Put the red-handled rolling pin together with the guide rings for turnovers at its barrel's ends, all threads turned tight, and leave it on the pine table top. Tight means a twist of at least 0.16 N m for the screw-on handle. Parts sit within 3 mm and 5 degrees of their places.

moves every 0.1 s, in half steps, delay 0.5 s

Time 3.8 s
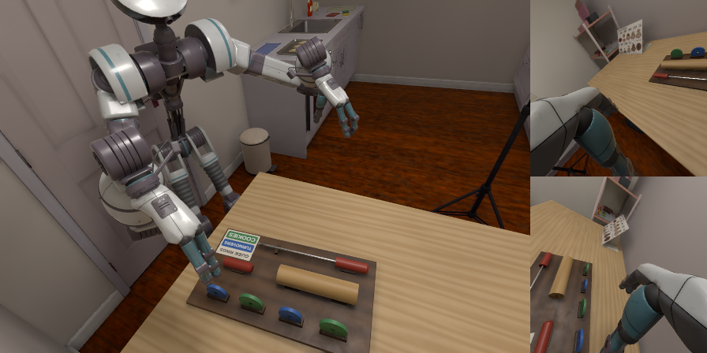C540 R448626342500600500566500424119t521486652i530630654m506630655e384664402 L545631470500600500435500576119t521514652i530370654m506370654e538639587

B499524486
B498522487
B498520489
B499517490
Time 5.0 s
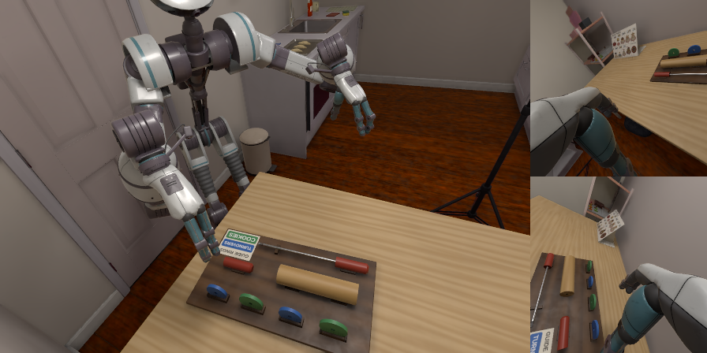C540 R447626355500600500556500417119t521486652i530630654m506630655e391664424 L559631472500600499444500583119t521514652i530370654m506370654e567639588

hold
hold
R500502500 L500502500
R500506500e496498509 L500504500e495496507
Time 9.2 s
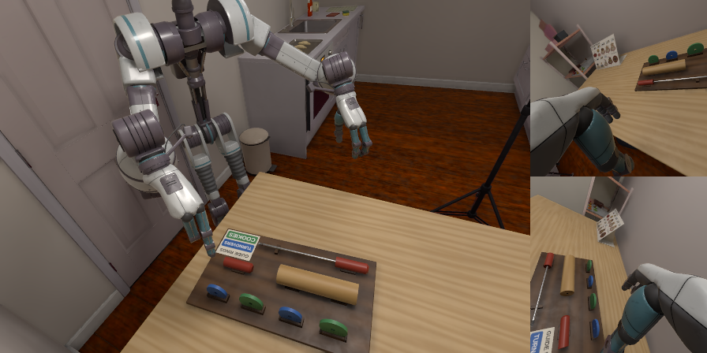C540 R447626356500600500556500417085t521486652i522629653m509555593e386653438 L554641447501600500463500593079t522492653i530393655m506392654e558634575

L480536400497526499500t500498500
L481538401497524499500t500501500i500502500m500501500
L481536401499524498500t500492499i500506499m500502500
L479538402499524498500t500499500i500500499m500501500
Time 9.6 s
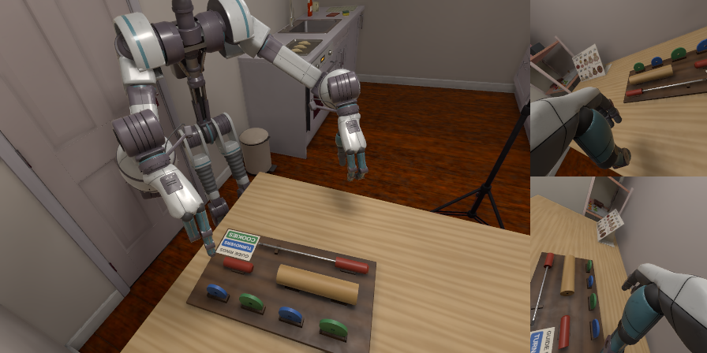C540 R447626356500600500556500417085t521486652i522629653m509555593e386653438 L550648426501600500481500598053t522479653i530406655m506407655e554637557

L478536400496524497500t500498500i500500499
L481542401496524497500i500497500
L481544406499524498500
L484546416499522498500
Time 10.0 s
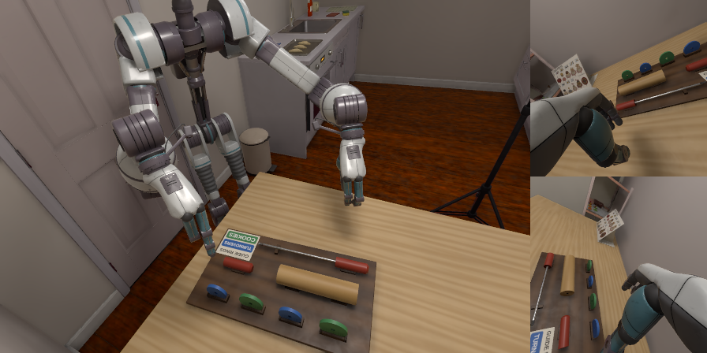C540 R447626356500600500556500417085t521486652i522629653m509555593e386653438 L546656405501600500500500600044t522476653i530412655m506411654e549636539

L486546428499520498500
L491538450499516498500
L495524469497510499500
L500510487
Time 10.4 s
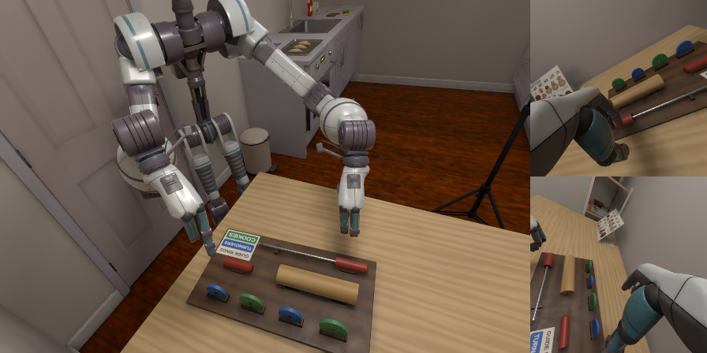C540 R447626356500600500556500417085t521486652i522629653m509555593e386653438 L542664384503600499517500598040t522473653i530413654m506412654e541632520

L501504497
hold
hold
hold
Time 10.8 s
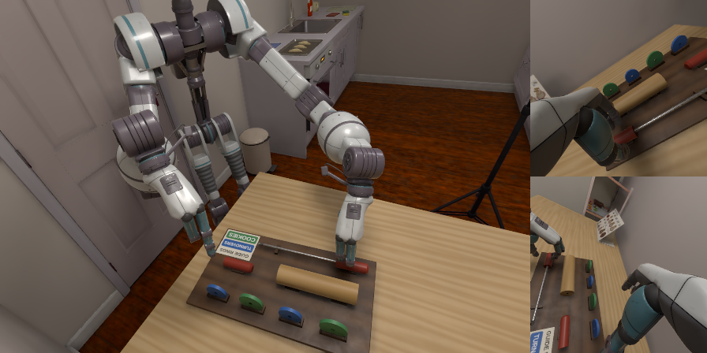C540 R447626356500600500556500417085t521486652i522629653m509555593e386653438 L538673369503600500532499595040t522472653i530412654m506412654e532627504

L497506499
L497514499
L497524499
L497530499
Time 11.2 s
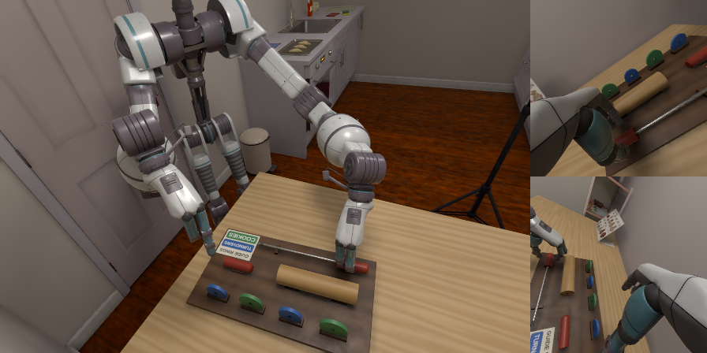C540 R447626356500600500556500417085t521486652i522629653m509555593e386653438 L538675367503600498533500594040t522472653i530412654m506412654e531626502

L496532500502502499500
L497532499
L499524498500500500500
L500520500
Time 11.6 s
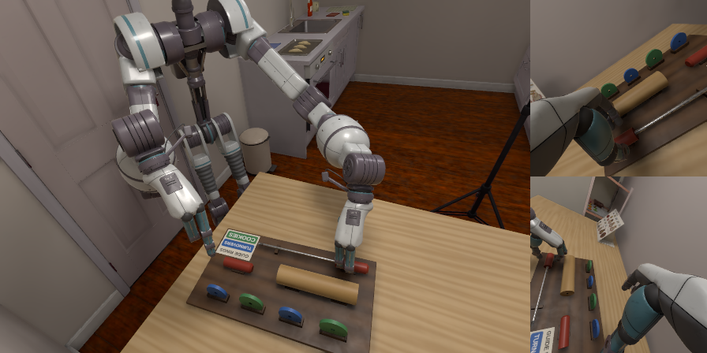C540 R447626356500600500556500417085t521486652i522629653m509555593e386653438 L538676367503600498533500594040t522472653i530412654m506412654e530627502

L501514502
L501510502
hold
L500506500
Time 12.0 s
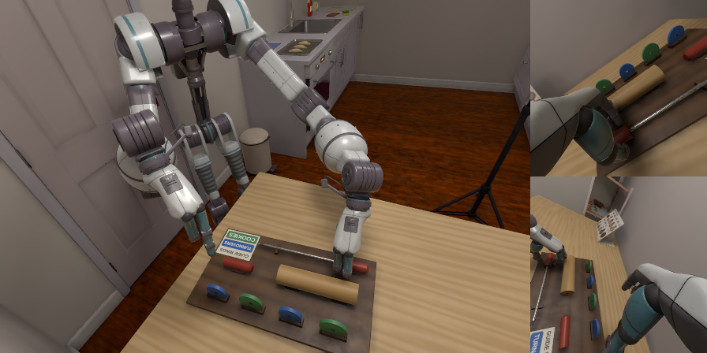C540 R447626356500600500556500417085t521486652i522629653m509555593e386653438 L537683367504600499534500594040t522472653i530412654m506412654e528628501

Li500500501
hold
hold
L501500502t500498500i500502500m500502500
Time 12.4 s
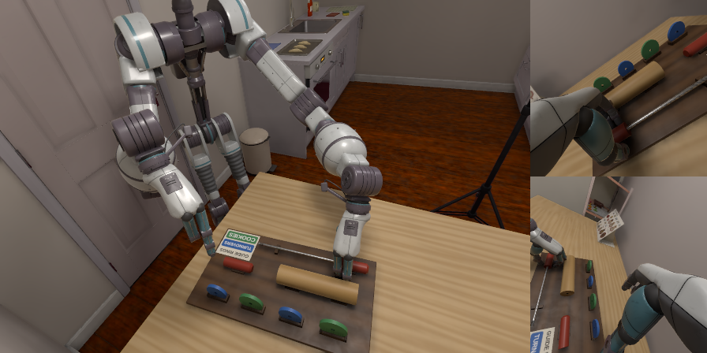C540 R447626356500600500556500417085t521486652i522629653m509555593e386653438 L537685367503600499534500594040t522472653i530412654m506412654e528629501

L501496502t500494500i500505500m500506500
L500496500t500491500i500509500m500509500
Lt500489500i500504500m500510500
Lt500497499i500503499m500500499
hold
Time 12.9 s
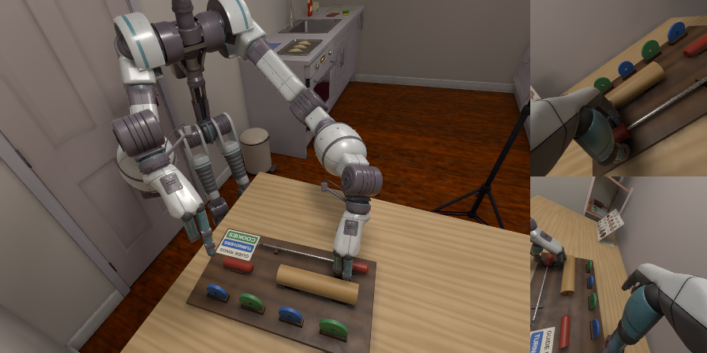C540 R447626356500600500556500417085t521486652i522629653m509555593e386653438 L537685367503600498534501594040t522472653i530413655m506412654e527629501

Lt500492498i500509498m500506498
Lt500491498
Lt500490498i500509498
Lt501489497
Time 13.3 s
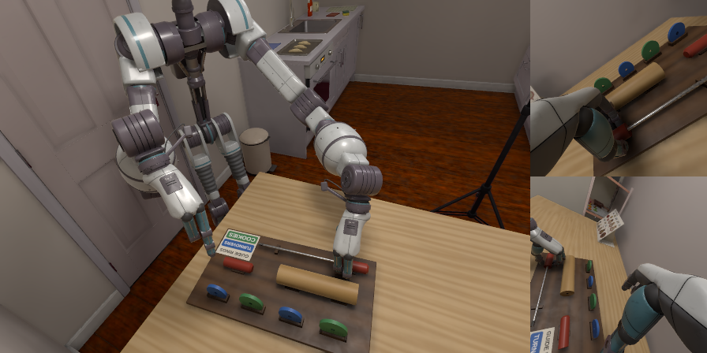C540 R447626356500600500556500417085t521486652i522629653m509555593e386653438 L537684366503600499534500594027t522465654i530418655m506418656e528629501

Lt501488497i500509498m500506498
Lt501487497
hold
Lt501485496i500511497m500507498
Rt500503501i499489502 L501498502
Rt500507501i499486502 L501494502t501483496i500512497
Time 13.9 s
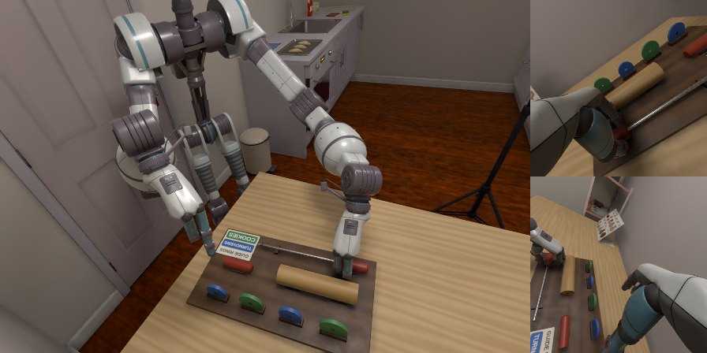C540 R447626356500600500556500417085t521486652i522629653m509555593e386653438 L537684366503600499534500594026t522465653i530419655m506419655e528629501

Rt500509501i500486501 L501484502
Rt500510500i500489500 L501468502t501482495i499513496m501509497
Rt500510500i500490500 L501450502t502480495i499513496
Rt500510500i500494500 L500438504500500504500
Rt500510500i500495500 L502436512501498511500t502478494i500514496
Rt500501500i500498500 L505444522500496521500
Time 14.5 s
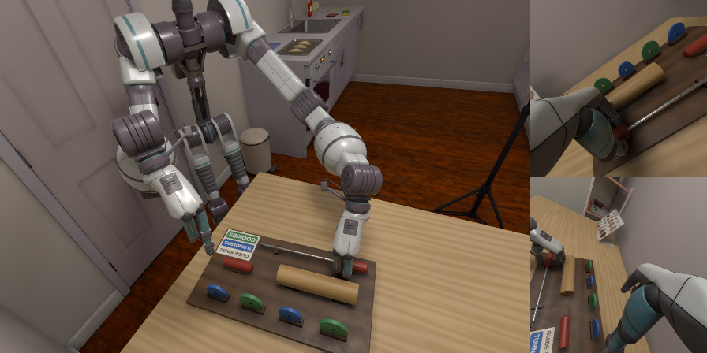C540 R447626356500600500556500417077t522490653i521619654m509555593e386653438 L537684367503600499534500594025t522465653i530420655m505419655e528629501

Rt500509500i501489500m500500498 L507456535500494530500t502476493i500515496m500509497e526502527
Rt500501500i500499500m500499500 L509468543501494536500
Rt500504500 L510470547502492538500t502474492i499516495
Rt500502500m500500501 L509476550502492538500
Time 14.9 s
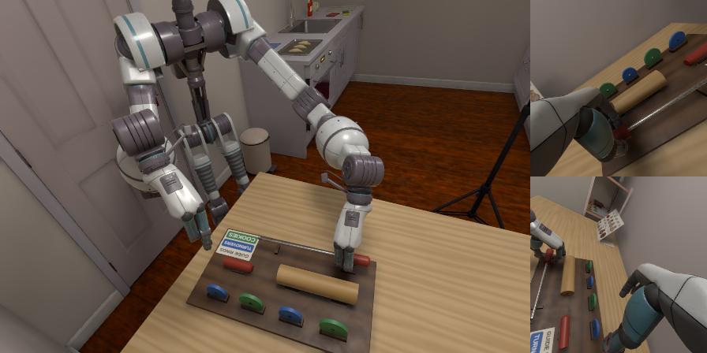C540 R447626356500600500556500417057t522503653i521606654m509555593e386653438 L538675367503600499534500594025t522465653i530420655m506420655e530627502

L508476548502492538500t503473491i499517494m500510496
L509474545503492539500t503472491i500518494
L507474546503490539500t503471490
L508476548503490539500
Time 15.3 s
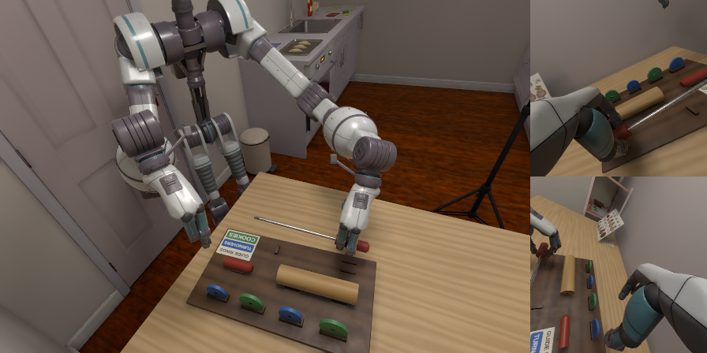C540 R447626356500600500556500417046t522511653i522599655m509554592e386653438 L538665374484599498530506595024t522465653i530421655m506420655e535627508

R500506500500498500500 L509480550505490538500t503469489i499519493m501511496
R500512500500494500500 L506486549505490538500
R500530500500488500500 L506496549504490537500t504468489i500520493
R500548500500480500500 L507508551504490537500t504467488i500521493
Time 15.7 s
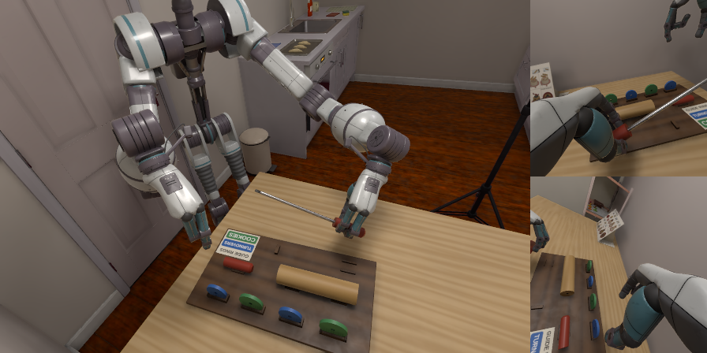C540 R447626356500600500556500417046t522512653i521603654m509554593e386653438 L539659384459591498522512597024t522465653i529421655m505420655e538632516

R500566500500474500500 L505514552505488538500t504466487i500522492m500512495
R498576501500470500500 L503522553505488538500
R498582501500466500500 L503524553505488538500t504464487i499523492
R499582498499466498500 L504524554507488537500
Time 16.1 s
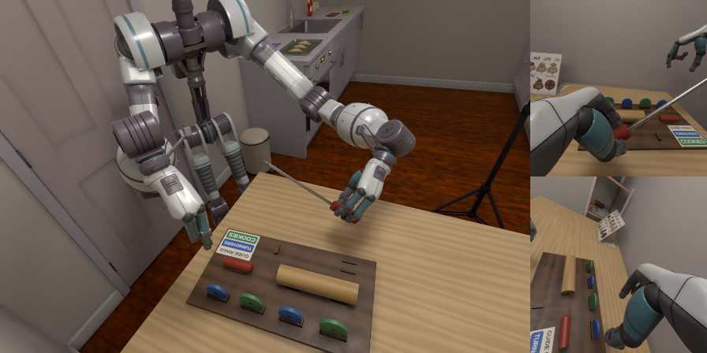C540 R447627356500600500557500418046t522512653i521603654m509554593e385654439 L539654394436576496510514598024t521465653i529421655m506420655e539639524

R498580492499466498500 L504524554506488536500
R497578486500466500500e480508509 L503524553506488536500t504463486i500523491m501513495
R495570478500468500500 L503526551506490536500
R496562472500470500500 L503524548506490533500
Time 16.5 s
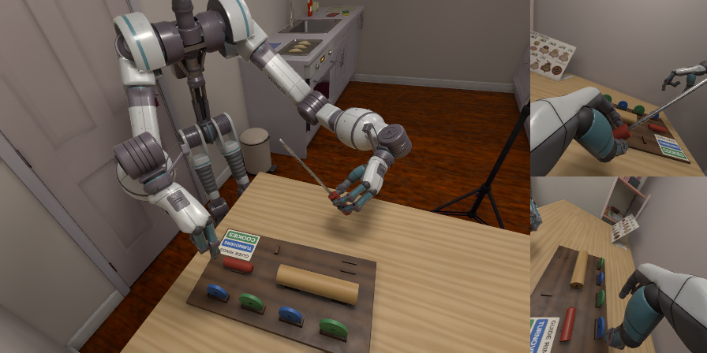C540 R447640356499600500571501430046t522512653i521603654m509554593e380658443 L540656405418557491498513599024t522464653i530421655m505420655e536648535

R495546471499476498500 L503518539505490527500
R498530479499484498500 L501512527503494519500
R498516488500492500500 L497508515501498511500
L499502507
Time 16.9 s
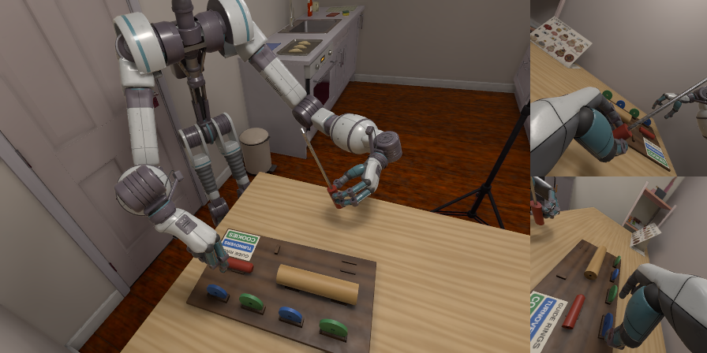C540 R447657355499600500586500450046t522512653i521603654m509554593e373661446 L540660416407534485486507599024t522464653i529421655m505420655e531657547

L501502502501500502500
hold
hold
hold
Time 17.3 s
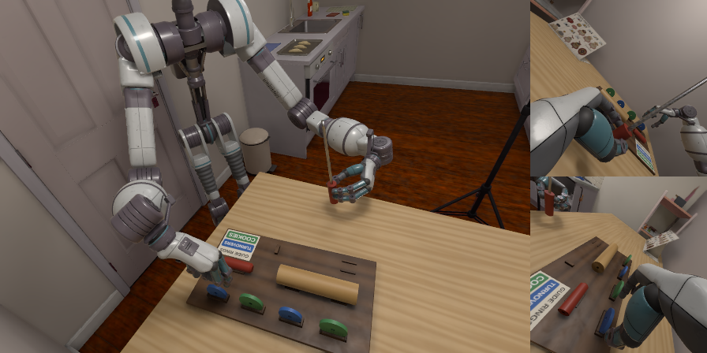C540 R446667349500600500594500466046t522512653i521603654m509554593e371659443 L541663424404516479479500598024t521464653i529421655m505420655e526663555

R500506500
R500516500
R501530502
R499538503502500499500
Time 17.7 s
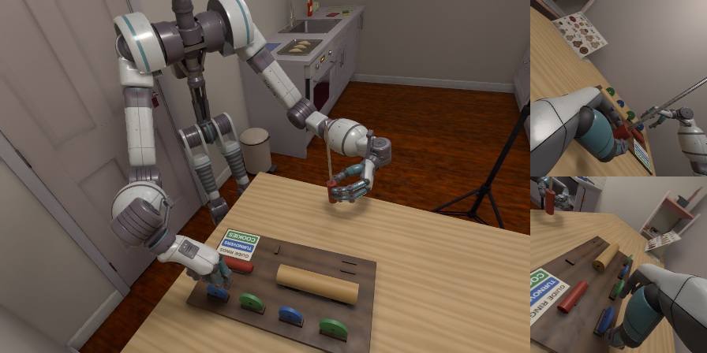C540 R446668349500600500594500467046t522512653i521603654m509554593e371658443 L541664425403514479479500598024t521464653i529421655m505420655e525664556

R499542503
R500538500
R501534502
R501526502t500502500i500498500
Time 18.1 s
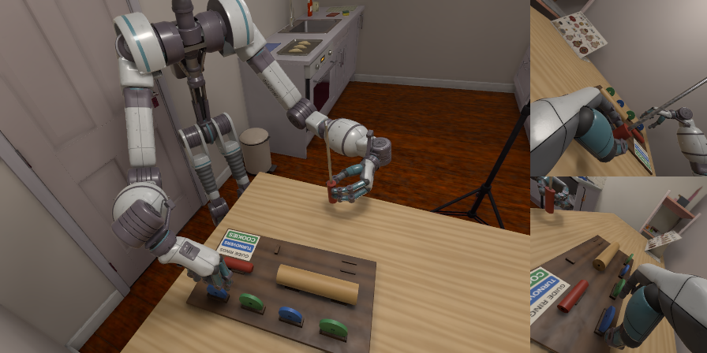C540 R446670349500600500594500467046t522512653i521603654m509554593e371659443 L541664425403514479479500598024t521464653i529421655m505420655e525664556

R500518500t500506500i500494500
R500510500t500509500i500491500
Rt500510500i501490500
Rt499504500i500495500
